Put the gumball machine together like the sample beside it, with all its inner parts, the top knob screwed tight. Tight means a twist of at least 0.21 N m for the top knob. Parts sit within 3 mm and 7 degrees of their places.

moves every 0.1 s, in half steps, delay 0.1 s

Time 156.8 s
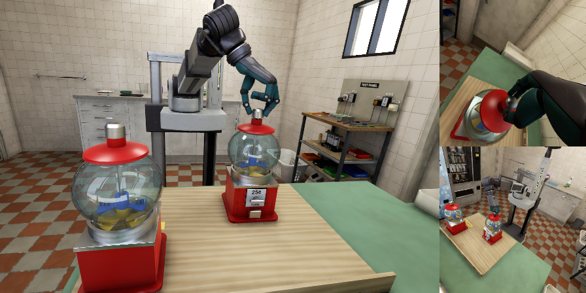C518 R526522395500600501599500489027t515527622i524570623m506569624r492531578l482532570e492478417

Rt500500499i500497500
Rt500502499i500500501m500498499
Rt501509497i499498499m500493498r500500499l501500500
Rt502516495i499494498m500490497r500499496l501499496
Rt502518494i499492498m499490497l502499496
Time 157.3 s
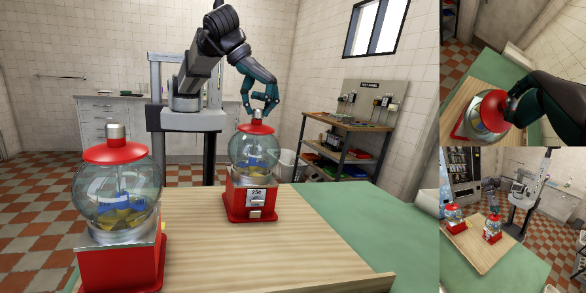C518 R526522395500600501599500489026t515528622i523569623m507569623r492531578l482532570e492478417

R498498499500504500500m499490497r500499496l502499496
R498498499500524500500r500499496l502500496
R498500499500548500500t502518494m500490496r500499496l501499496
R500500500500574500500r500499496l501499496
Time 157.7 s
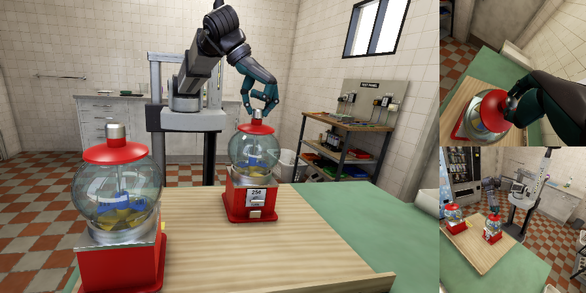C518 R526522395500600502597501476024t515529622i524568623m506568623r492530573l484531564e492478422

R500500500502594501500t501519493i499492498m500489496r500499496l501499496
R498500499500602500500r500499496
R498500499499602502500r500499496
R500500500499604502500r500500496l500501499
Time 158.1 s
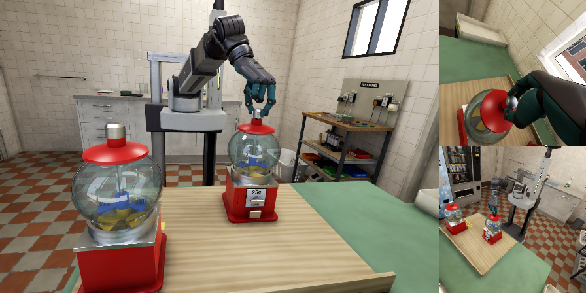C518 R526522395500600503559502419024t515529621i524568622m506568623r492528568l484530559e500479438

R498500499499604502500
R498500499499604502500
R499500497499604502500t502519494r499500497l500501499
R499500497501604503500
